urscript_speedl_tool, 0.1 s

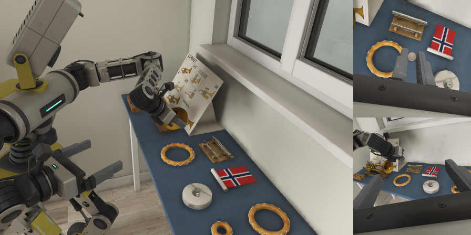R -166 414 510, 66 7 75, 75 -2 -66, 110. L 28 551 870, 62 70 35, 49 1 -87, 16. Base. Camera 763, 1 52 86, 100 -2 0

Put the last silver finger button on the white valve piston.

speedl(in_tool([0.000, 0.000, 0.000, 0.00, 0.00, 0.00]), a=5) # right
rq_move(0) # right
speedl(in_tool([0.000, 0.000, 0.000, 0.00, 0.00, 0.00]), a=5) # left
rq_move(255) # left
set_base([0.076, 0.002, 0.54])
